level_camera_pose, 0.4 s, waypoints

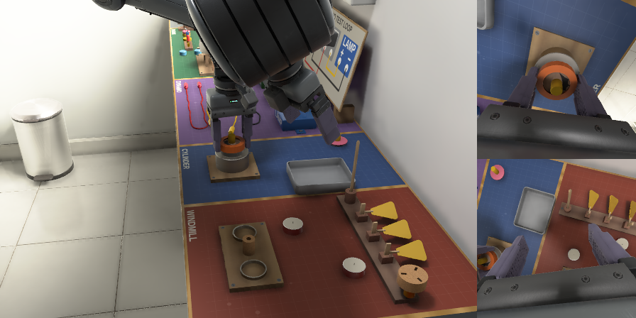R 121 377 795, 41 87 27, 56 0 -83, 94. L -23 500 965, 0 100 0, -97 0 -26, 56. Base. Camera 566, -1 49 87, 100 2 0
R530594449541587527556500417094 L494625491500600500403500474056 B500500500

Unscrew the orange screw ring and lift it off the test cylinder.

L494625491500600500421500439047
